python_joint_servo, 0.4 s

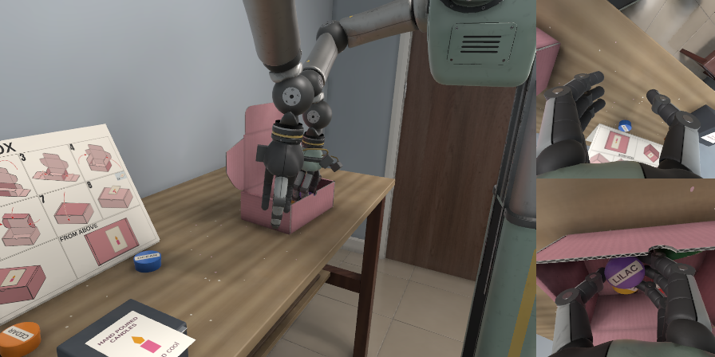R joints 78 18 -116 108 -66 -26 103, 402 -74 48, 11 -3 -99, 26 96 0, 47, tips 0 -34 145, 23 25 147, 0 31 147, -23 18 146. L joints 92 49 -122 130 -65 -24 96, 376 236 124, 10 3 -99, -34 94 0, 62, tips 0 41 145, 23 -39 147, 0 -39 146, -23 -38 146. Torso joints 847. Base. Camera 138 918 423, 34 -89 -30, -93 -36 2
right.servo_j([1.362, 0.322, -2.027, 1.878, -1.151, -0.457, 1.801])
right.gripper.move(0.047)
right.move_thumb(0.000, -0.034, 0.145)
right.move_index(0.023, 0.025, 0.147)
right.move_middle(0.000, 0.031, 0.147)
right.move_ring(-0.023, 0.018, 0.146)
left.servo_j([1.609, 0.856, -2.137, 2.264, -1.133, -0.426, 1.675])
left.gripper.move(0.062)
left.move_thumb(0.000, 0.041, 0.145)
left.move_index(0.023, -0.039, 0.147)
left.move_middle(0.000, -0.039, 0.146)
left.move_ring(-0.023, -0.038, 0.146)
torso.move(0.847)
base.move(0.000, 0.000, 0.000)

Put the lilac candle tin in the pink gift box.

right.servo_j([1.321, 0.322, -2.045, 1.827, -1.102, -0.481, 1.745])
right.gripper.move(0.045)
right.move_index(0.023, 0.026, 0.147)
right.move_ring(-0.023, 0.017, 0.146)
left.servo_j([1.610, 0.854, -2.135, 2.258, -1.133, -0.419, 1.671])
left.move_thumb(0.000, 0.040, 0.145)
left.move_ring(-0.023, -0.038, 0.147)
